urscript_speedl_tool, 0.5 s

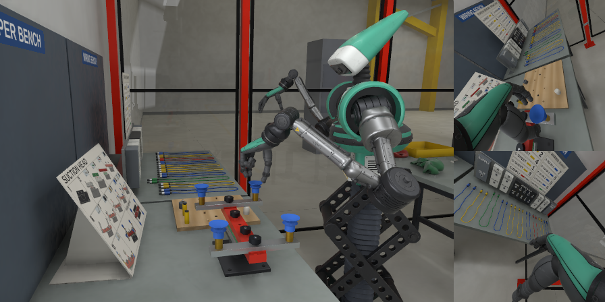R 240 158 1815, 0 100 1, -98 0 18, 96, tips 15 -12 123, 21 106 124, 4 106 125, -13 107 122, -28 104 102. L 91 287 1010, -7 100 2, 67 6 -74, 50, tips 15 -14 124, 24 -79 125, 6 -79 125, -10 -40 66, -22 -39 59. Base. Camera 463, 0 20 98, 100 -1 0

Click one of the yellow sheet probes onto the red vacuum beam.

speedl(in_tool([0.000, 0.000, 0.000, 0.00, 0.00, 0.00]), a=5) # right
rq_move(0) # right
set_thumb([0.000, 0.000, 0.000]) # right
set_index([0.000, 0.000, 0.000]) # right
set_middle([0.000, 0.000, 0.000]) # right
set_ring([0.000, 0.000, 0.000]) # right
set_little([0.000, 0.000, 0.000]) # right
speedl(in_tool([-0.041, -0.019, -0.024, 0.00, -0.01, -0.09]), a=5) # left
rq_move(149) # left
set_thumb([-0.001, -0.015, 0.000]) # left
set_index([0.000, 0.014, 0.000]) # left
set_middle([0.000, 0.011, 0.000]) # left
set_ring([0.000, 0.000, 0.000]) # left
set_little([0.000, 0.000, 0.000]) # left
set_base([0.000, 0.000, 0.000])
